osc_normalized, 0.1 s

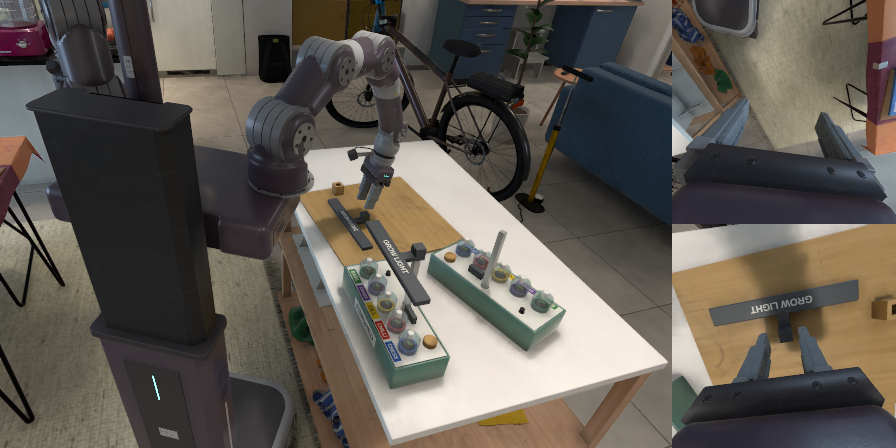R 439 -324 85, -14 20 -97, 81 58 0, 41. L 337 463 295, 0 0 -100, 0 100 0, 94. Base. Camera -691 -436 803, 80 14 -58, 21 -97 6

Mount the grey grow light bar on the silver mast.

[-0.001, -0.001, -0.023, 0.000, 0.000, 0.000, 0.14, 0.000, 0.000, 0.000, 0.000, 0.000, 0.000, -1.00, 0.000, 0.000, 0.000]
